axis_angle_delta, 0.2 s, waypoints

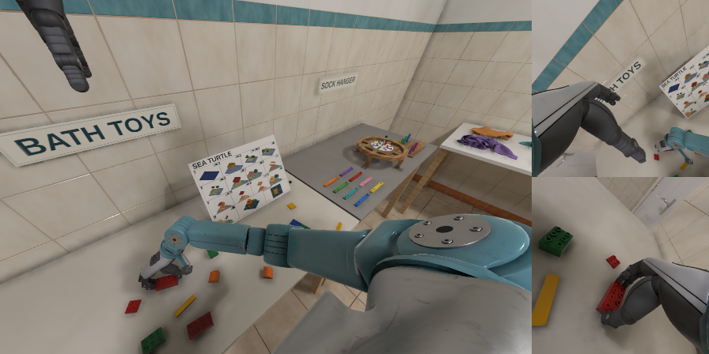R 505 41 23, 0 0 -100, 37 93 0, 61, tips 15 7 125, 24 83 125, 6 83 125. L 472 -32 598, 0 0 -100, -100 0 0, 96, tips 15 12 123, 21 -106 124, 4 -106 125. Base. Camera 110 -55 635, 61 -50 -62, -63 -77 0

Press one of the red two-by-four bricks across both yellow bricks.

right position: 0.0 0.0 0.0; gripper: 4.5; thumb: 0.0 1.4 -0.1; index: 0.0 -0.6 0.0; middle: 0.0 -0.6 -0.1
